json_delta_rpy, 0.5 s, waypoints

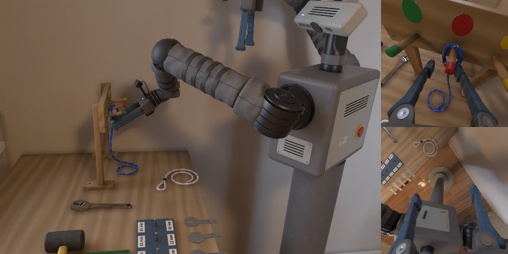R 340 0 537, 0 0 -100, 41 -91 0, 124. L 683 331 216, 38 78 -50, 90 -44 0, 50. Camera -407 1001 704, 66 -66 -37, -69 -72 4

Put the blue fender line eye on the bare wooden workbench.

{"right": {"position": {"x": -0.1, "y": 0.0, "z": 0.0}}, "left": {"grip": 0.00}}
